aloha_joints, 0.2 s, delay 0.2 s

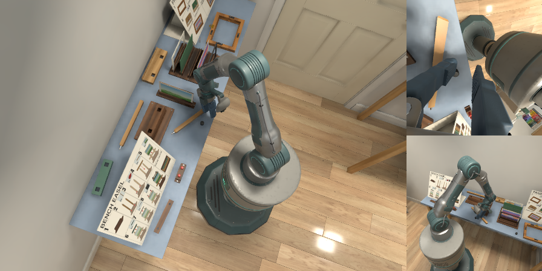R joints 57 32 121 1 53 -98, 221 -288 77, -23 38 -90, -59 68 44, 36. Torso joints 130. Base. Camera 428 329 1525, -10 -33 -94, -99 5 9
[0.999, 0.562, 2.115, 0.023, 0.923, -1.710, 0.40, 0.130, 0.000, 0.000, 0.000]

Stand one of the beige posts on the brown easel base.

[0.796, 0.574, 2.106, -0.241, 0.964, -1.284, 0.40, 0.130, 0.000, 0.000, 0.000]
